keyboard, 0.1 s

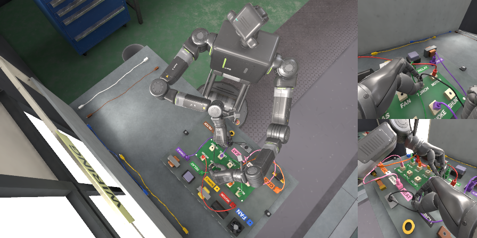R 260 1108 254, 55 82 -18, -29 -2 -96, 2, tips 16 34 124, 16 56 126, 7 45 63, -10 43 56, -22 42 51. L 160 1102 133, -32 79 52, 87 4 49, 2, tips 16 -34 124, 16 -56 125, 6 -45 63, -10 -43 56, -22 -42 51. Base. Camera 1169, -1 94 33, 100 1 0

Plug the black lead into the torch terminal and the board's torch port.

R> q4 x2 L> a1 e4 x2
